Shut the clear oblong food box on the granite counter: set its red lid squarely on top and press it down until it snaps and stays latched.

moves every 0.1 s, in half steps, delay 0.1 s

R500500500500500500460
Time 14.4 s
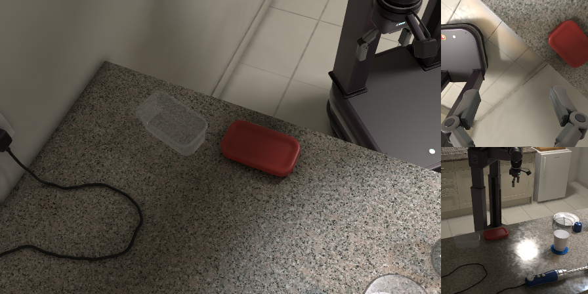C559 R557665395499600500406499465070e573617415

R489500496500508500460
R470500491500520500460
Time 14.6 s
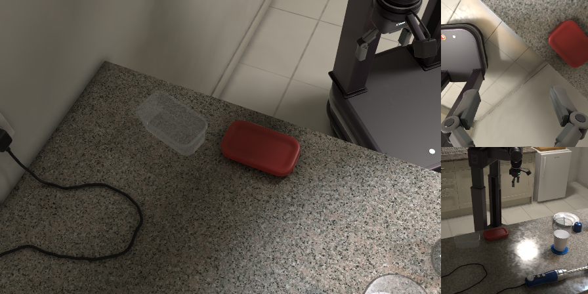C559 R557665395499600500406499467066e573617414

R450500485500534500463
R434500479500544500500
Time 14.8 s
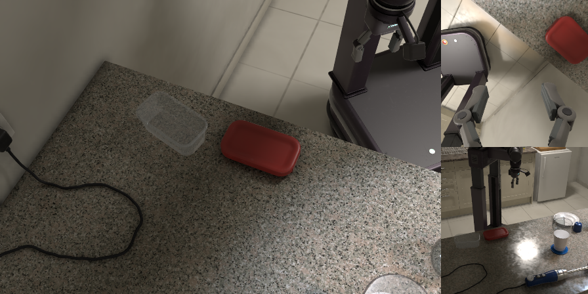C559 R551665393499600500402499479042e568617413

R427500478500550500500
R426500476500552500500
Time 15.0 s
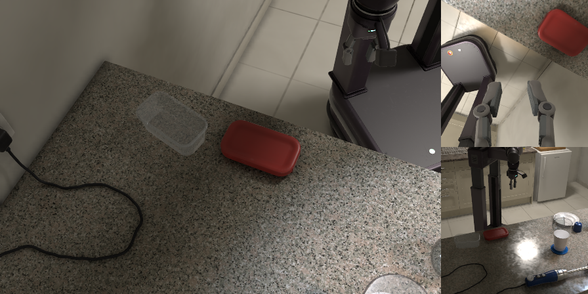C559 R543665391500600500400500497029e560617410

R425500479500552500500
R427500478500550500500
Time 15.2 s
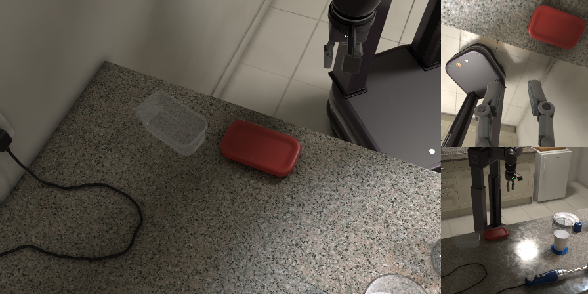C559 R535665389500600500401500517029e552617407

R437500482500544500500
R454500485500532500500
